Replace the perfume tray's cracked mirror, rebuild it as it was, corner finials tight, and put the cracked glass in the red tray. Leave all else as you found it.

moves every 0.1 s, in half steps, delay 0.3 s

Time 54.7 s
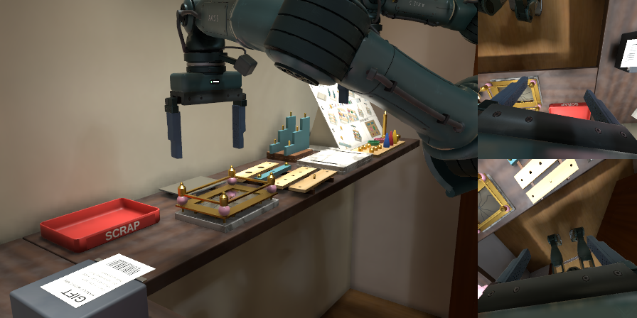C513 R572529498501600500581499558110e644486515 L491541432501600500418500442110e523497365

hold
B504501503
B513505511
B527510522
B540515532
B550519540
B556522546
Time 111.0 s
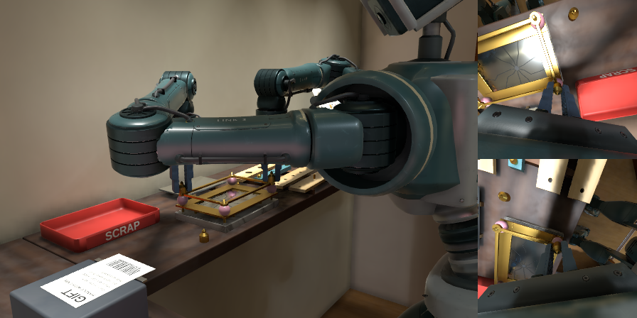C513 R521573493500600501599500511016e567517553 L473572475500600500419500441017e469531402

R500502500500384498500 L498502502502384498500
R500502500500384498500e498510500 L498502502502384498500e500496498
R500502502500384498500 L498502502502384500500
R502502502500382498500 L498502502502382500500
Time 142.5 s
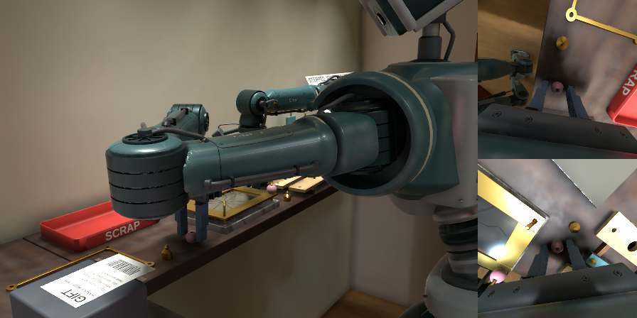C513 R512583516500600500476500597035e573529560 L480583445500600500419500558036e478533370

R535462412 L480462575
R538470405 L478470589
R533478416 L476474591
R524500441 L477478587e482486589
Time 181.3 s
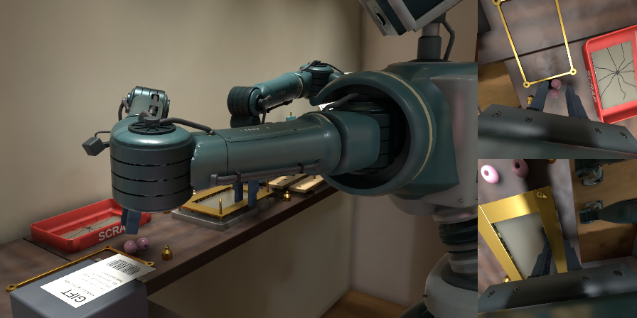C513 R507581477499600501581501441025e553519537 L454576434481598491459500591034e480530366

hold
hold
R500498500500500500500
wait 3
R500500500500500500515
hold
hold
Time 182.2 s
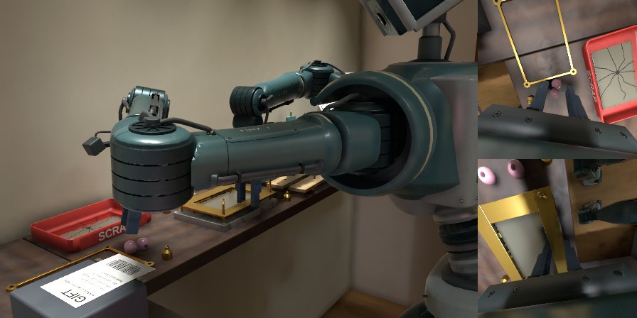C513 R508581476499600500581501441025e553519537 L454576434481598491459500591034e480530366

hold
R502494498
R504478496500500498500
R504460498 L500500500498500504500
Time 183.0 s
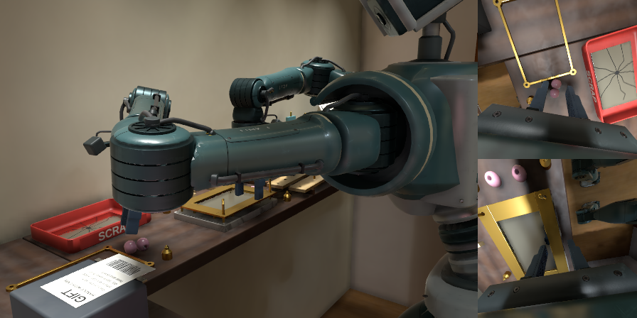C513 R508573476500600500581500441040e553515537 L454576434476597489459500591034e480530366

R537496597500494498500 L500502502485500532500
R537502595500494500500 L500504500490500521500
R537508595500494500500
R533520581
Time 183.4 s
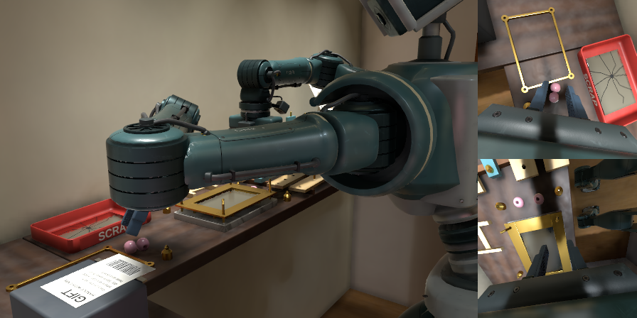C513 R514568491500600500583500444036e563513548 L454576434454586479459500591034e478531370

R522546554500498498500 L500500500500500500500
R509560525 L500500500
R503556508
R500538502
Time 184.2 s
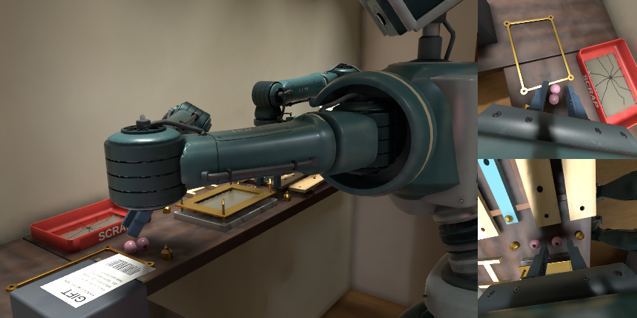C513 R521581508501600500585499447036e575522560 L454577434450584478459500591034e477532371

R500500500
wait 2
L500512498
L500524498
L500532498
L500530500
L500526500
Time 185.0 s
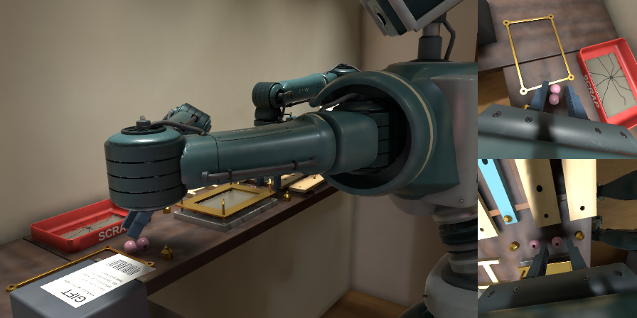C513 R521581508500600500585500447036e575522560 L454579433450584478459500591034e477533371

L500522500
L500514500
hold
hold
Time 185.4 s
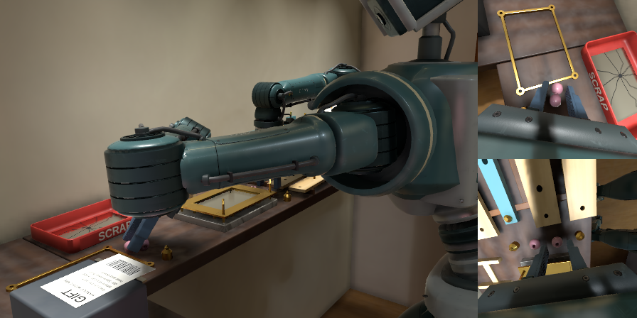C513 R521581508500600500585500447036e575522560 L454585433450584478459500591034e477534371

L500500500500500500485
hold
hold
hold
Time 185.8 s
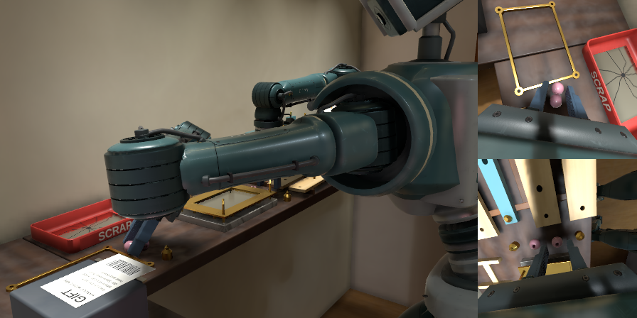C513 R521581508500600500585500447036e575522560 L454586433450584478459500591032e477535371

hold
hold
L500482500
L500462500502500498500
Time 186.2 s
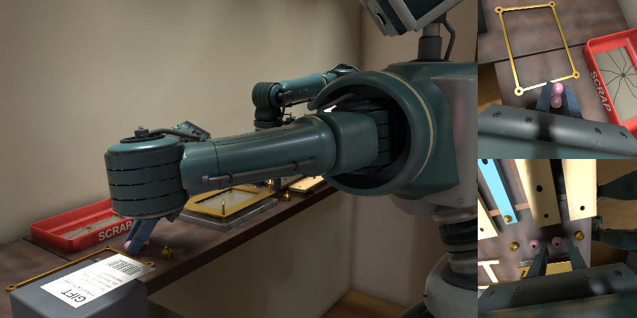C513 R521581508500600500585500447036e575522560 L454585433450584478459500591021e477535371

L503450506509498491500
L508454515518494480500
L515472529534488462500
L522492540547482449500
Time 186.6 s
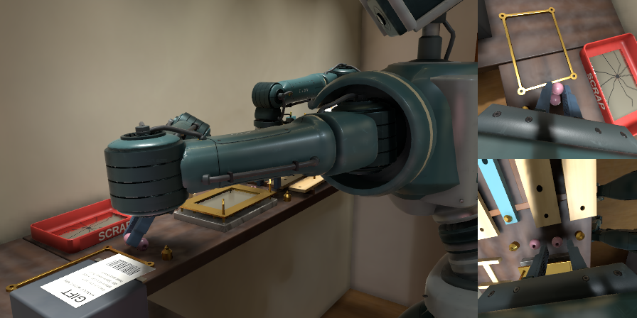C513 R521581508500600500585500447036e575522560 L454579434452586480459499591021e478533370

L527502545552478440500
L527502545549478436500e512500479
L527500545547480432500e508502485
L527500545545480433500
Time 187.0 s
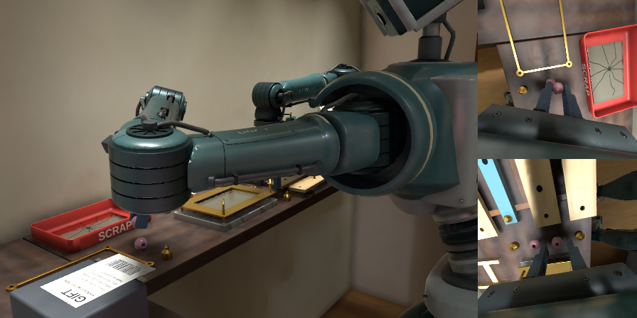C513 R521581508500600500585500447036e575522560 L458576441484599503446489583021e480532366

L525510542539482435500
L520520538534484442500
L513532523520490462500
L507534509508496483500
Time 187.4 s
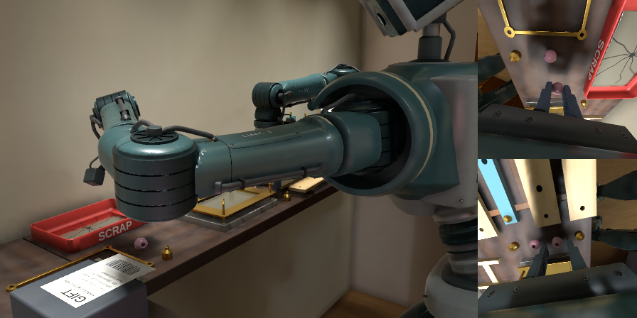C513 R521581508500600500585500447036e575522560 L464576451527590535430494571021e481534364

L502522502
L500510500
hold
hold
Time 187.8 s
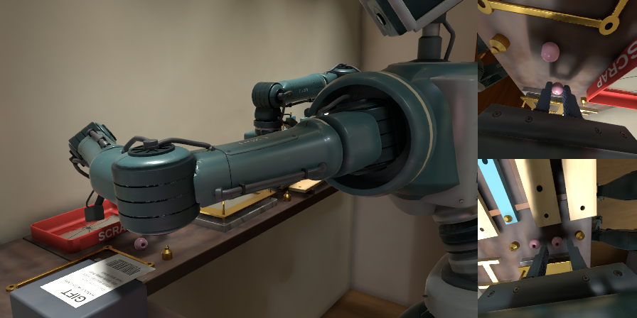C513 R521581508500600500585500447036e575522560 L465582454541580544427500568021e481537365

hold
L500504500
L500508500
L500512500
L500512500
L500508500
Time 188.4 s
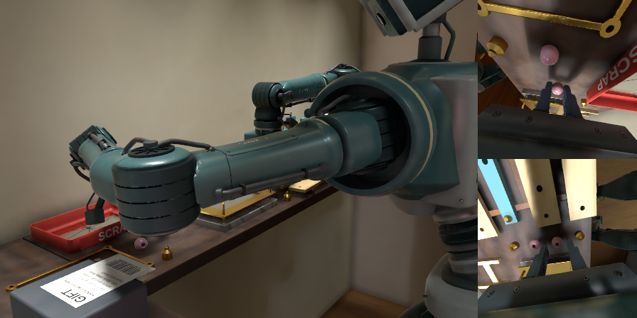C513 R521581508500600500585500447036e575522560 L465583454540580544427500568021e481537365

hold
hold
L500502500
hold
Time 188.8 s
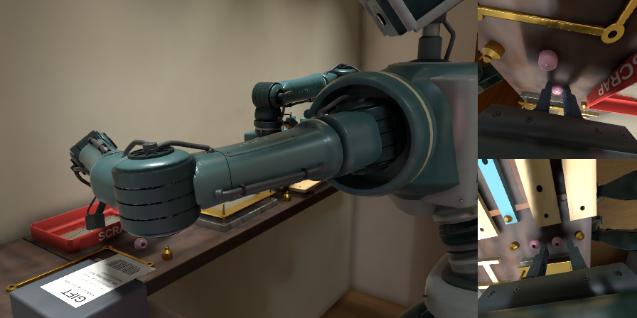C513 R521581508500600500585500447036e575522560 L465585454540580544427500568021e481537365

L500502500
hold
hold
L500502500500500500513
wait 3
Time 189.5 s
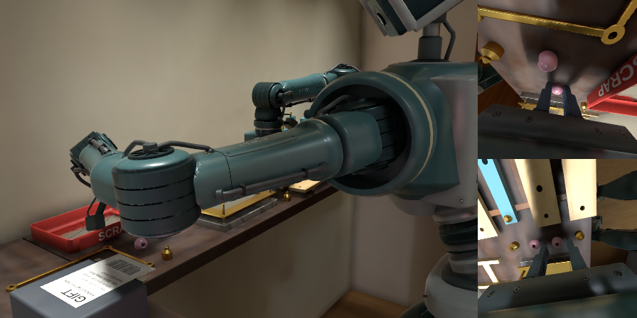C513 R521581508500600500585500447036e575522560 L465585454540580544427500568021e481537365

L500488500
L500470500
L500456496492494497500
L497456488473484491500
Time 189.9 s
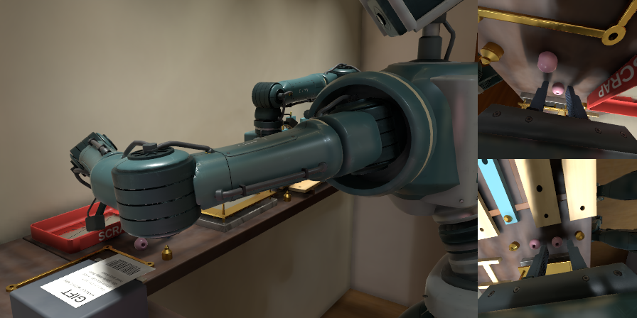C513 R521581508500600500585500447036e575522560 L465585454541580544427500568034e481537365

L494466483455470489500
L491482477440460486500e478480537
L491494473430454488500
L491496471427450492500
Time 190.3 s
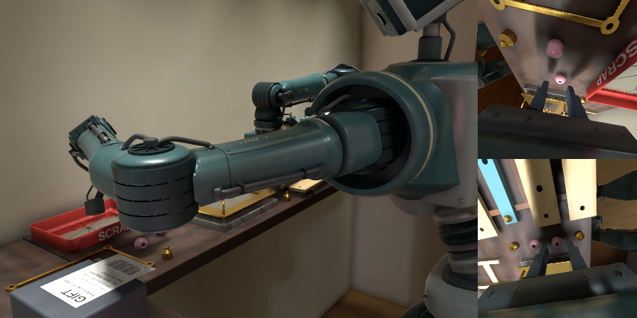C513 R521581508500600500585500447036e575522560 L465577452541584537422511561034e479535368

L491496471427448498500
L491494471428448504500
L491494471431448510500e483478550
L491494471429448514500e486460552
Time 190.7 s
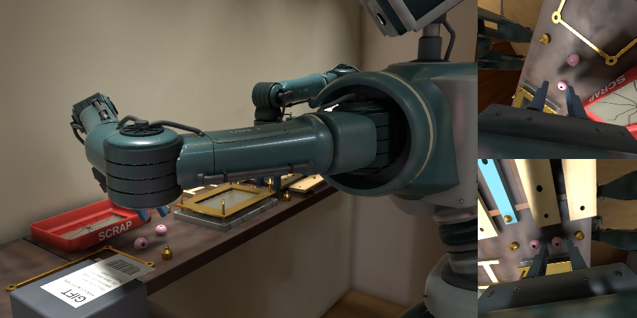C513 R521581508500600500585500447036e575522560 L463575446539592506409537520034e474531377

L491496471434452517500e490442551
L491500473436456521500e494436555
L491508477448464520500e498446551
L494520485464476516500e498470538
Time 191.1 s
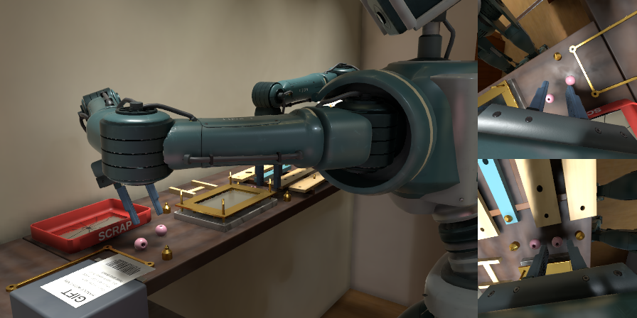C513 R521581508500600500585500447036e575522560 L461574440537589473409527468034e472524388

L497522490481488508500
L498514496
hold
L500500502500500502500
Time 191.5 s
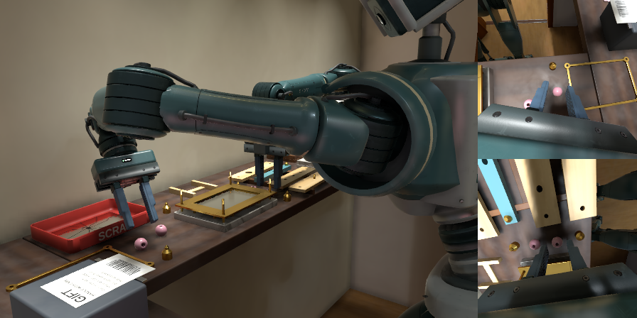C513 R521581508500600500585500447036e575522560 L460576436534581453418501443034e471517396

hold
hold
hold
L498510502493498493500
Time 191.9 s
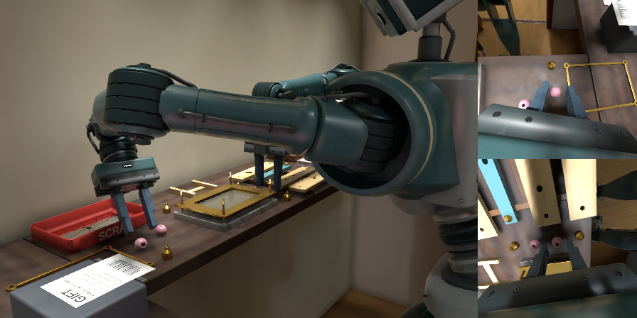C513 R521581508500600500585500447036e575522560 L459577436534581452418499442034e471517396

L494520505487496487500
L494528505487498489500
L496528502491500495500
L500528500
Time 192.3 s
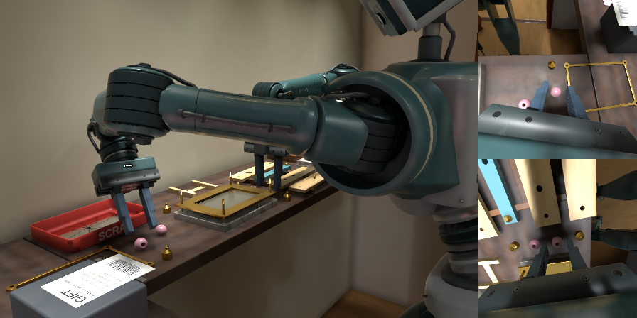C513 R521581508500600500585500447036e575522560 L459579436537578450419500441034e470518400

L500524500
L500514500
hold
hold
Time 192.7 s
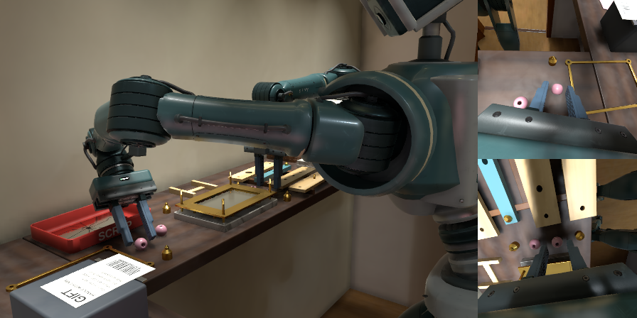C513 R521581508500600500585500447036e575522560 L459584437540574446419500441034e470522403

L500502500500500500485
hold
hold
hold
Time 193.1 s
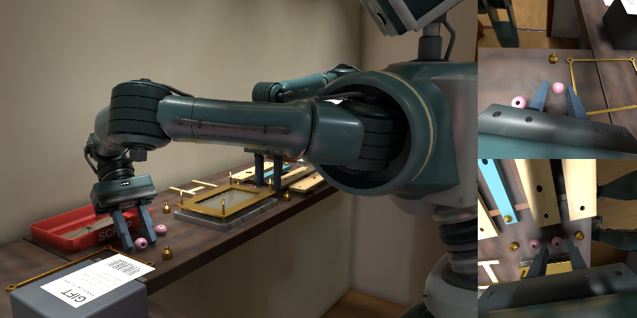C513 R521581508500600500585500447036e575522560 L459585437540574446419500441033e470522403

hold
hold
L500482498
L500462498502500500500
L504448502513506494500e506472477
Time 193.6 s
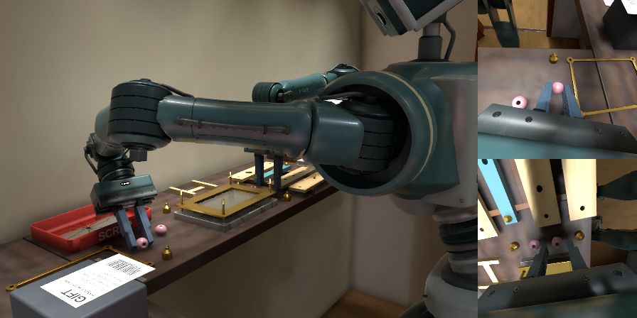C513 R521581508500600500585500447036e575522560 L459585437540574446419500441021e470522403

L511450505525512489500e509464469
L517470508544522483500e511470451
L524490513560532477500
L528502515568538476500
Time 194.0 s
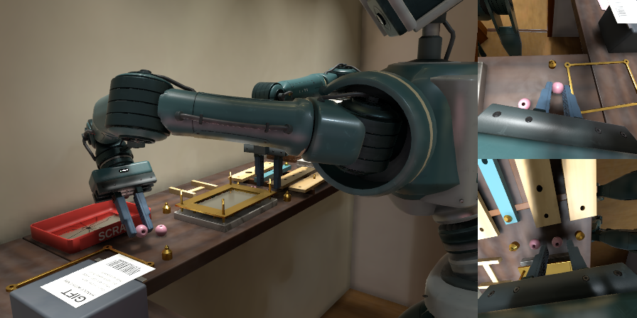C513 R521581508500600500585499447036e575522560 L460577437540577451417508445021e471517399

L528504515570540480500
L528502515571540486500
L528502515573542490500
L528502515574542494500
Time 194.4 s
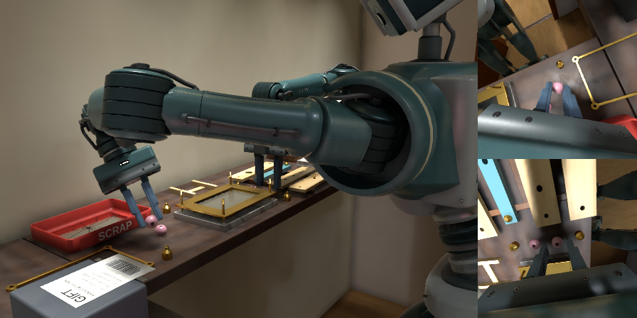C513 R521581508500600500585499447036e575522560 L465576440544587479411540479021e473518385

L528500513572540498500
L528498513573540504500
L526498515571540508500
L526504515572538512500
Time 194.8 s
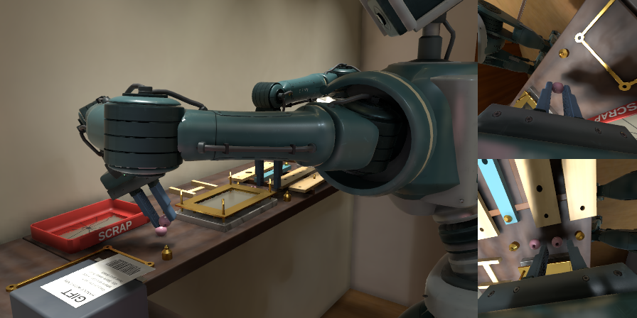C513 R521581508500600500585499447036e575522560 L471576443547588513414542528021e479524369

L525512511568534515500
L519528506550524513500
L508542503527512507500
L502540504510504503500
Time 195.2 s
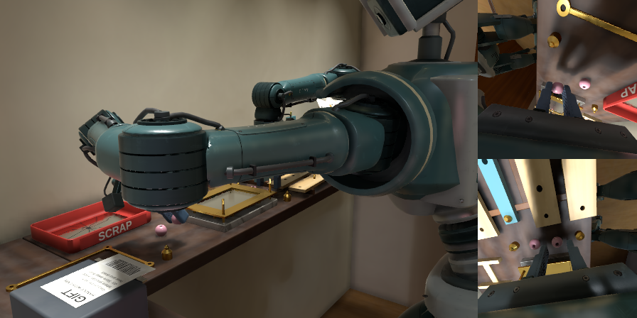C513 R521581508500600500585499447036e575522560 L476577446547577543424511564021e486530357

L502530500
L502514500
L500506500
hold
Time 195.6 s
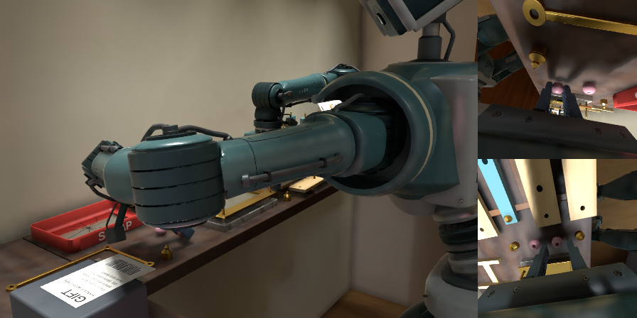C513 R521581508500600500585500447036e575522560 L477584447547573550428500569021e488531355

hold
hold
L500502500498500500515
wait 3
L500490500
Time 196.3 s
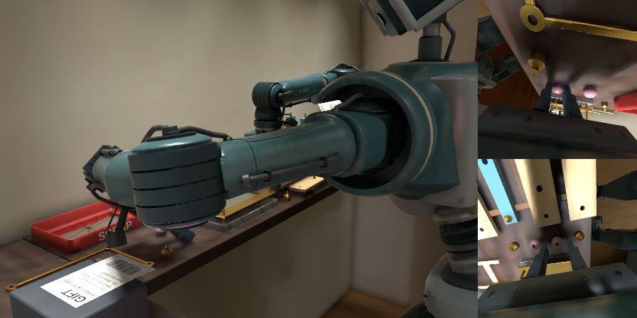C513 R521581508500600500585500447036e575522560 L477585447547573549428500569028e488531355

L498476500
L496460502498500502500
L494452503493500507500
L483462510478502523500
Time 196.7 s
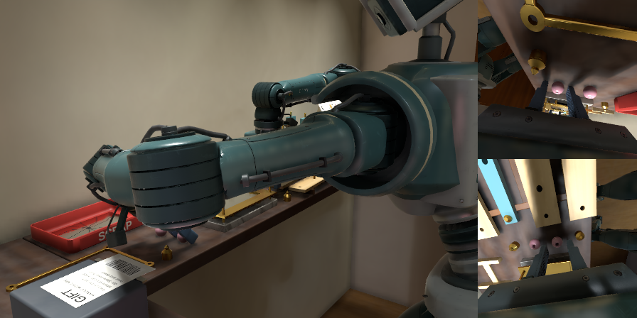C513 R521581508500600500585500447036e575522560 L477584447547573549428500569036e488531355

L466488520454502543500e458470557
L455506527442500555500e443458587
L451508528442500557500e445452601
L458510521453500547500e459468585
